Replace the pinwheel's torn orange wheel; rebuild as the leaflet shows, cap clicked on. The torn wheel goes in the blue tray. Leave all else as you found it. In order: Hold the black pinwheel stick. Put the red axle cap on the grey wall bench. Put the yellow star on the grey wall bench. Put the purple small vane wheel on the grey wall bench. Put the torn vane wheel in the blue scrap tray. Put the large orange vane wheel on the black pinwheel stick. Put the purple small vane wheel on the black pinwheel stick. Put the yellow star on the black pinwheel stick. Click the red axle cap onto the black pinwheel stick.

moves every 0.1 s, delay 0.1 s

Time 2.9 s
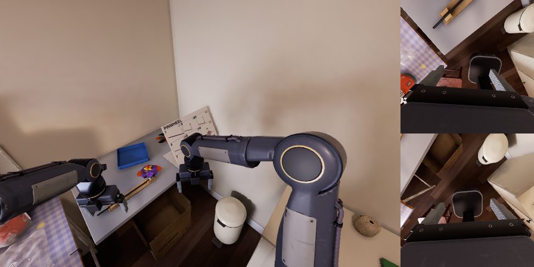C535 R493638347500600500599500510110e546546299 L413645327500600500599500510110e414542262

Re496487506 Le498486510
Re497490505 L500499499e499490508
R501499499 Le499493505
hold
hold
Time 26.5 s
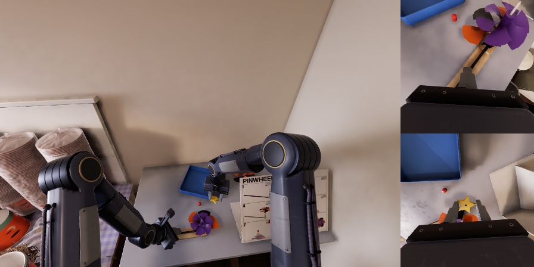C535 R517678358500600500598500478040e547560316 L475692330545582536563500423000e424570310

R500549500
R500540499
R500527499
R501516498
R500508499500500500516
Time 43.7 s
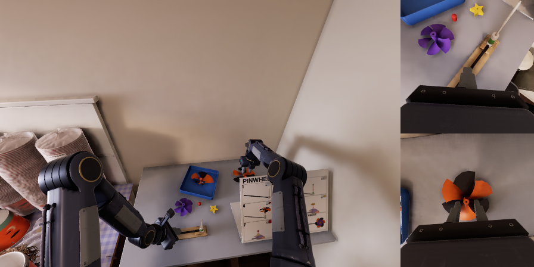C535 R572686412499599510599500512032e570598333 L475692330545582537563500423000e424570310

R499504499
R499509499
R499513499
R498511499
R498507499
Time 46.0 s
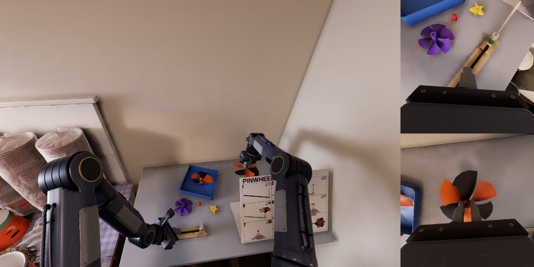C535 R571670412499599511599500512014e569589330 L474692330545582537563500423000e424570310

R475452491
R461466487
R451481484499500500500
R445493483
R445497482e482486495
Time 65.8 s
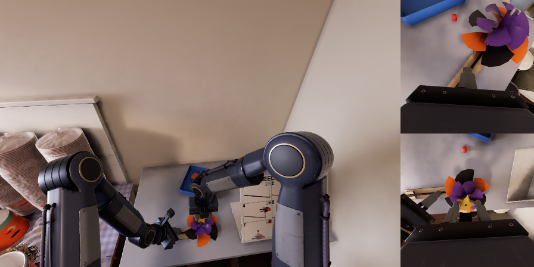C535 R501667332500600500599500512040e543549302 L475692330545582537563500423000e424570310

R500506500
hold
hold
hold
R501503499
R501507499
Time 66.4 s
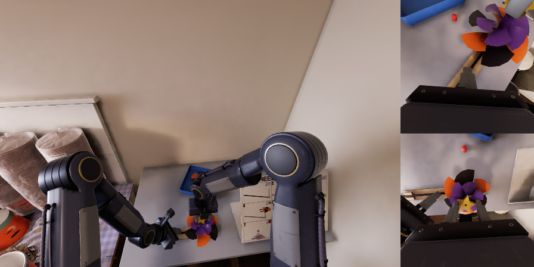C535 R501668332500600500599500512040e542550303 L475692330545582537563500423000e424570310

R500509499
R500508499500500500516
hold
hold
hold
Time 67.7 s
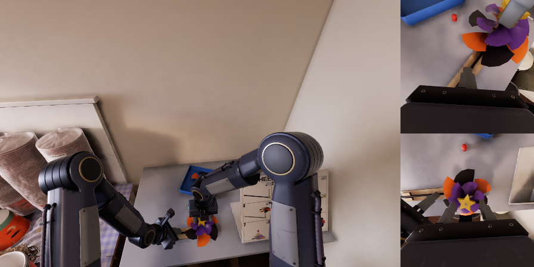C535 R501669332500600500599500512056e544550303 L475692330545582537563500423000e424570310

R498476522
R496487536
R495497547
R495502551
R495512548
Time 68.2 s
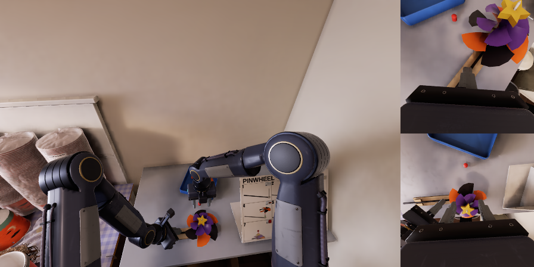C535 R500661346500600500599500512045e545552307 L475692330545582537563500423000e424570310

R495523542501501500500
R497537530
R498546518
R500547507
R500543501
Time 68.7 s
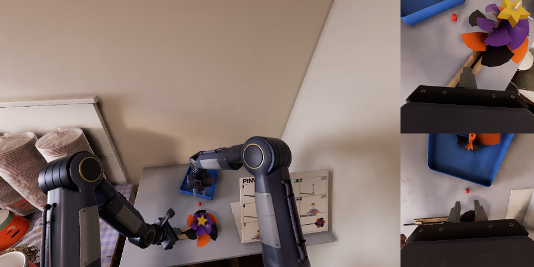C535 R498677365500600500599500511032e537569323 L475692330545582537563500423000e424570310

R500531499
R500519498
R500508499
hold
hold
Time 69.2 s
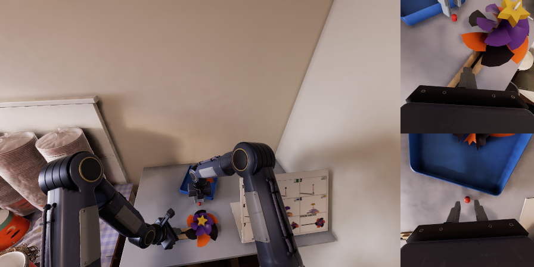C535 R498689365500600500599500511032e535574326 L475692330545582537563500423000e424570310

R501500499
hold
R501503499
R500506499
R500511499
R501514500
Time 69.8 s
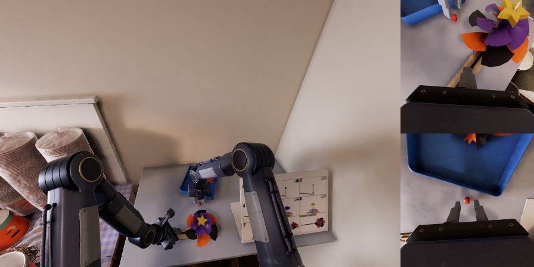C535 R498691365500600500599500511032e534575326 L475692330545582537563500423000e424570310

R501513499
R501510499
hold
hold
hold
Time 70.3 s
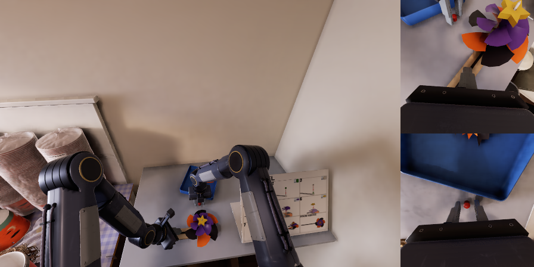C535 R498696365500600500599500511032e533578328 L475692330545582537563500423000e424570310

R500499499500500500468
hold
hold
hold
hold
hold
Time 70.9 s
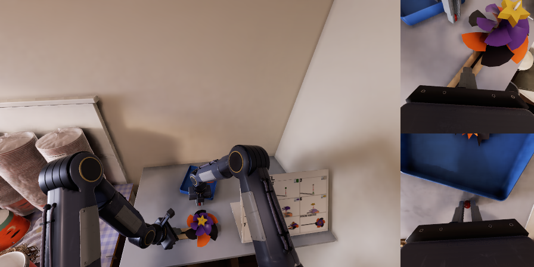C535 R498696365500600500599500511015e533578328 L475692330545582537563500423000e424570310

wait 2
R500493500
R500485500
R500471499
R500460499e513479488
R500451499
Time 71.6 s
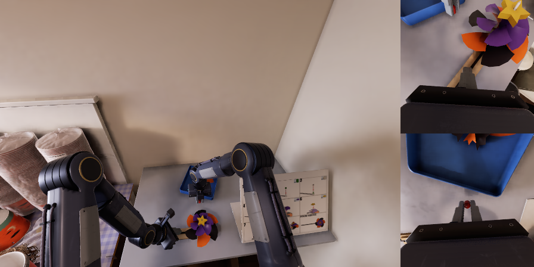C535 R498686365500600500599500511015e536572325 L475692330545582537563500423000e424570310

R501446497
R501446489
R502453478
R503465464
R504479452
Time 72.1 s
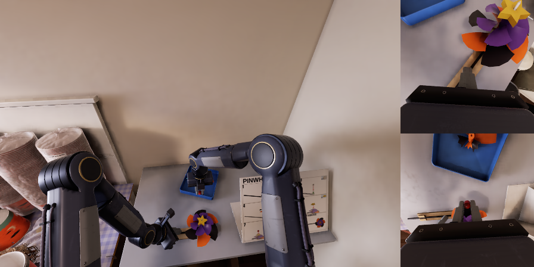C535 R499661357500600501599500511015e543556312 L475692330545582537563500423000e424570310

R504490446
R504497446
R504506455
R503512466
R502515481
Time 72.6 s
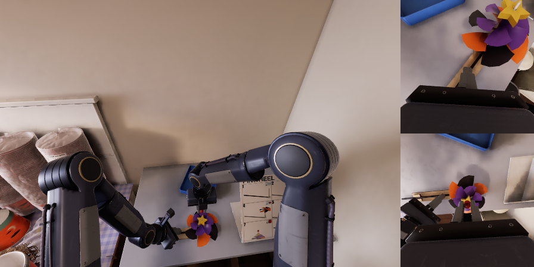C535 R500662334500600500599500511015e545548301 L475692330545582537563500423000e424570310

R501513492
R500509497
hold
hold
hold
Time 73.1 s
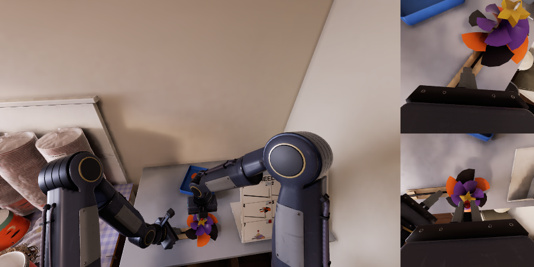C535 R500665332500600500599500511015e544549302 L475692330545582537563500423000e424570310

R500501499
R500504500
R501506500
R501506500
hold
R500501499
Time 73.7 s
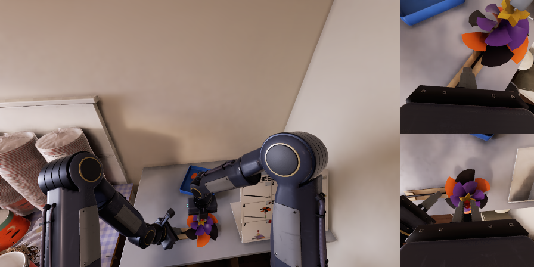C535 R500668332500600500599500511015e543550303 L475692330545582537563500423000e424570310

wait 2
R500501499
R500503499
R500504499
R500505499
R500505499
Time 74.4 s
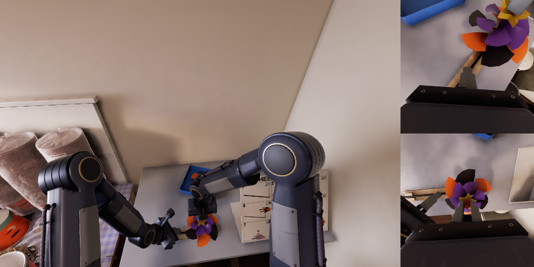C535 R500669332500600500599500511015e542550304 L475692330545582537563500423000e424570310

R500506499
R500506499
hold
hold
R500504498
R500502498
R500500499
R500498499
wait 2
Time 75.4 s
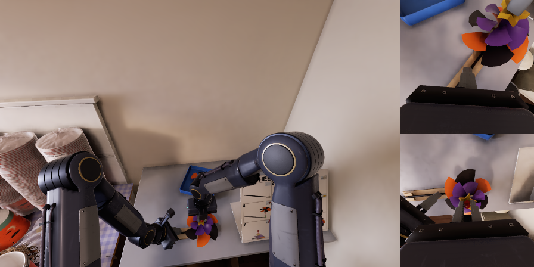C535 R500669332500600500599500511015e542550304 L475692330545582537563500423000e424570310

R500497499500500500517
hold
hold
hold
hold
R501500499
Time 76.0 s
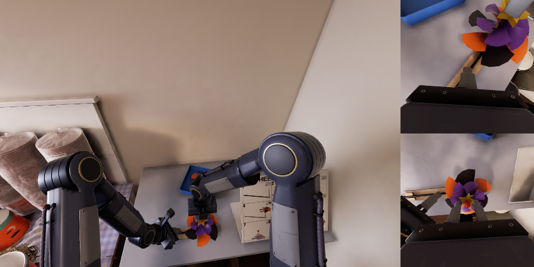C535 R500668332500600500599500511032e542550304 L475692330545582537563500423000e424570310

R501499499 L500500500
R501494499 L499496499
R500485498 L497490499
R500470497 L494478497
R501457494500500500540 L490468495500500500540
R502451485500500500540 L486461490500500500540
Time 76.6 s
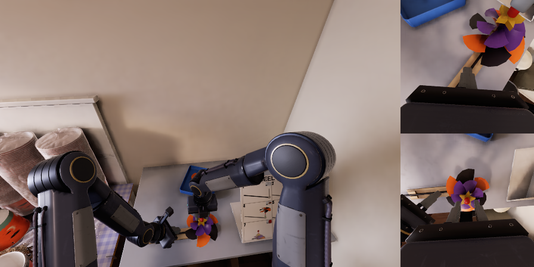C535 R500660331500600500599500511032e547545296 L473686329545582536563500423000e420562302

R503452476500500500540 L483460485500500500540
R504457473500500500540 L482462481500500500540
R504462473500500500531 L482464479500500500540
R503472479 L485469481500500500540
R501483486 L487476484500500500540
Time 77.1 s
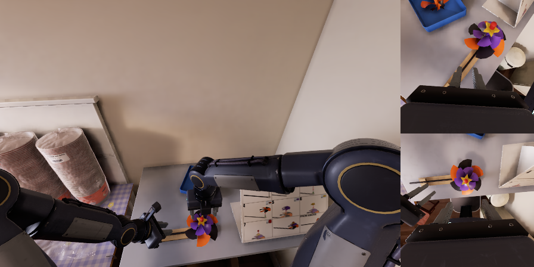C535 R502637320500600501599500511073e558539280 L464666321544582536564500423039e404551273

R501490492 L490480487500500500534
R501494495 L491483490
R501497497 L494487491
L497492494
hold
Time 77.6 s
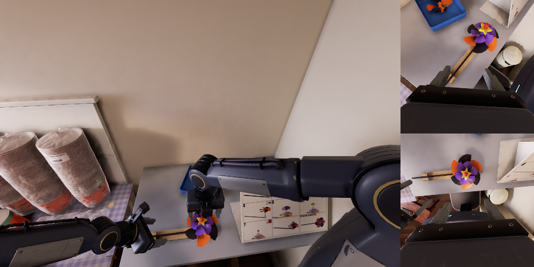C535 R502634317500600500599500511080e560539278 L459658316544582536564500423080e396552257

hold
hold
hold
hold
hold
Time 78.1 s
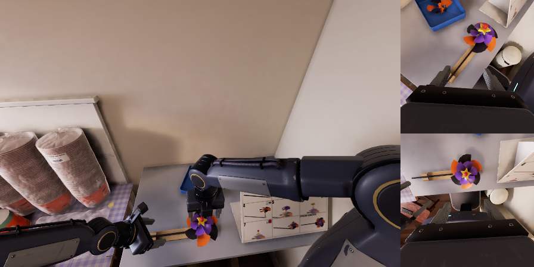C535 R502634317500600500599500511080e560539278 L459657316544582536564500423080e395552256

hold
hold
hold
hold
hold
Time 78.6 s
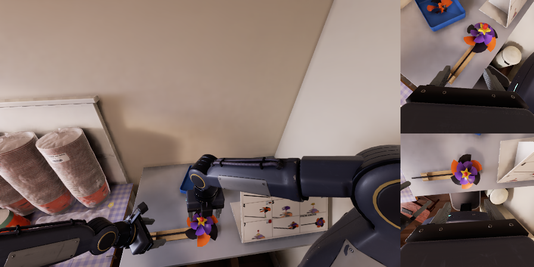C535 R502634317500600500599500511080e560539278 L459657316544582536564500423080e395552256

done
